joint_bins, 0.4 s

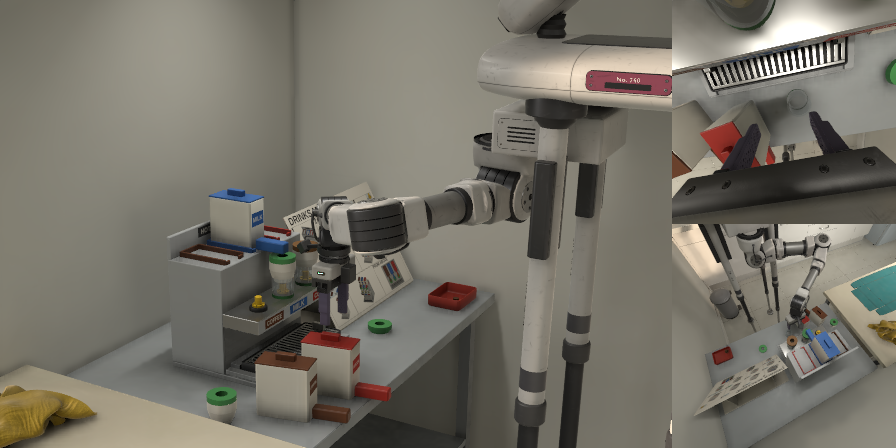R joints -78 92 103 133 98 79 124, 579 76 132, 0 0 -100, 2 -100 0, 68. Torso joints 664. Base. Camera -329 1718 878, 46 -84 -28, -88 -48 0

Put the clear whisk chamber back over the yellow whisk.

141 110 153 123 158 121 112 159 128 128 128 128
